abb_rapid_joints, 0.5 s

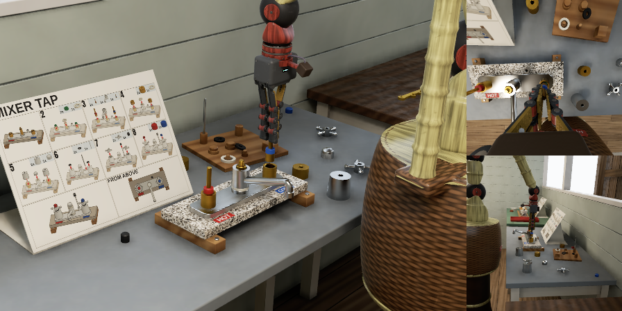R joints -26 0 41 111 0 29 15, 400 180 168, -1 0 -100, 18 -98 0, 6. Torso joints 294. Base. Camera -808 1242 810, 72 -57 -40, -60 -80 4
MoveAbsJ [-25.9,-0.3,40.8,111.1,0.1,28.5,15.4], vmax, fine, tool0;
g_MoveTo 5.9;
Set_torso [293.7];
Set_base [0.0,0.0,0.0];

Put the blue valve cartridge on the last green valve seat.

MoveAbsJ [-25.8,0.9,41.8,110.7,0.1,26.7,15.3], vmax, fine, tool0;
g_MoveTo 0.1;
Set_base [0.0,0.2,0.0];
